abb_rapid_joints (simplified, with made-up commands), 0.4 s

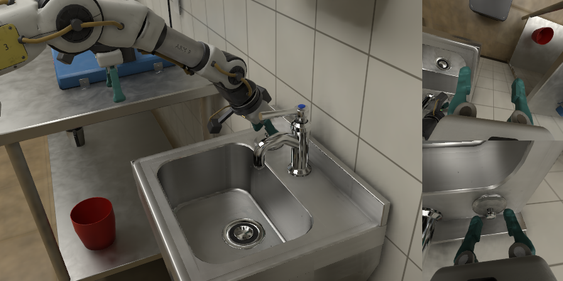R joints -14 74 0 53 0 23 0, 680 -29 971, 48 12 -87, -23 97 0, 38. L joints -13 18 1 123 -1 38 15, 391 96 1087, 0 0 -100, 0 100 0, 72. Torso joints 810. Camera 313 -758 1457, 26 81 -53, 93 -36 -8
T_ROB_R: MoveAbsJ [-13.7,73.8,-0.2,53.4,0.1,23.0,0.1], v10, fine, tool0;
T_ROB_R: g_MoveTo 38.0;
T_ROB_L: MoveAbsJ [-12.9,18.3,1.3,123.4,-0.7,38.3,14.8], v10, fine, tool0;
T_ROB_L: g_MoveTo 72.0;
Set_torso [810.3];

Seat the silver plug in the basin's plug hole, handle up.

T_ROB_R: MoveAbsJ [-13.6,77.9,-0.1,47.6,0.1,24.4,0.1], v60, fine, tool0;
T_ROB_L: MoveAbsJ [-13.0,18.2,1.3,123.5,-0.7,38.3,14.8], v10, fine, tool0;
